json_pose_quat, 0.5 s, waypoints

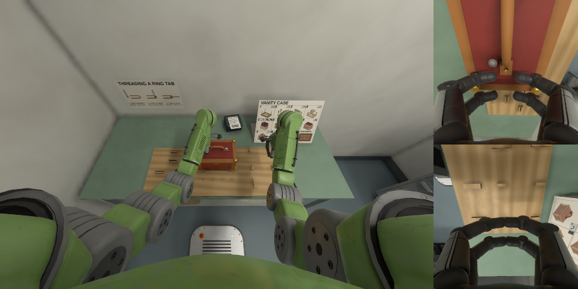R 515 -299 187, 0 0 -100, 100 1 0, 0, tips 18 -7 127, 18 4 127, -18 6 128, -18 -6 128. L 561 79 158, 0 13 -99, -100 -1 0, 27, tips 18 21 131, 18 -22 131, -18 -21 131, -18 21 130. Base. Head 0 56. Camera 106 -1 877, 56 0 -83, 0 -100 0
{"right": {"position": [0.515, -0.299, 0.187], "rotation": [0.000, -0.705, -0.709, 0.001], "gripper": 0.000, "thumb": [0.018, -0.007, 0.127], "index": [0.018, 0.004, 0.127], "middle": [-0.018, 0.006, 0.128], "ring": [-0.018, -0.006, 0.128]}, "left": {"position": [0.561, 0.079, 0.158], "rotation": [0.047, -0.708, 0.703, 0.044], "gripper": 0.027, "thumb": [0.018, 0.021, 0.131], "index": [0.018, -0.022, 0.131], "middle": [-0.018, -0.021, 0.131], "ring": [-0.018, 0.021, 0.130]}, "base": [0.000, 0.000, 0.000], "head": [0.001, 0.978]}

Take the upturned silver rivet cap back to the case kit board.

{"right": {"gripper": 0.001, "thumb": [0.018, -0.010, 0.130], "index": [0.018, 0.007, 0.129], "middle": [-0.018, 0.007, 0.129], "ring": [-0.018, -0.007, 0.129]}, "left": {"position": [0.561, 0.078, 0.161], "rotation": [0.089, -0.705, 0.698, 0.093], "thumb": [0.018, 0.020, 0.130], "index": [0.018, -0.022, 0.130], "middle": [-0.018, -0.020, 0.130], "ring": [-0.018, 0.020, 0.130]}, "head": [0.003, 0.978]}
